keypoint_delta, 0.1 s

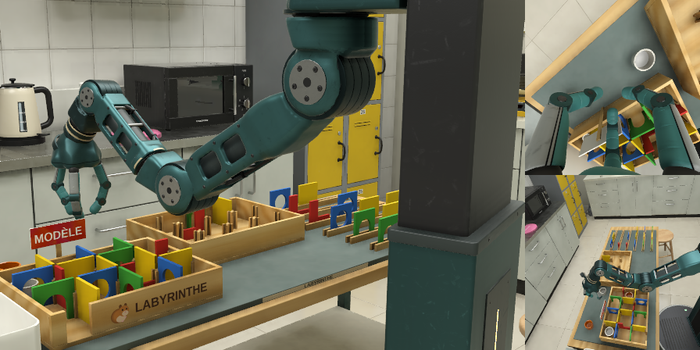R -365 348 1330, 2 100 6, 91 1 -42, 34, tips 0 -25 153, 22 13 152, -22 12 153. Base. Camera 486, 0 20 98, 100 0 0

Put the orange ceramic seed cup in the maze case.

R461499469492500491503500495i500500500m499500499 B500500500
